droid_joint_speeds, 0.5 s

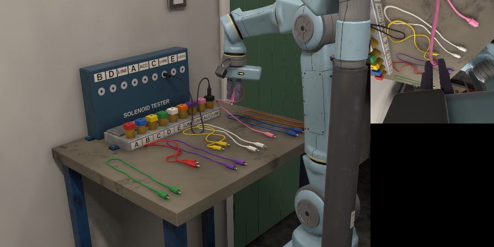R joints 13 1 -4 102 -22 90 14, 424 -95 136, 5 7 -100, -85 -52 -8, 11. Torso joints 296. Camera -374 836 504, 69 -64 -34, -70 -72 -5

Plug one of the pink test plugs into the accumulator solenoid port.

[0.02, 0.08, -0.01, -0.16, 0.68, -1.11, 0.34, 1.00, 0.000]
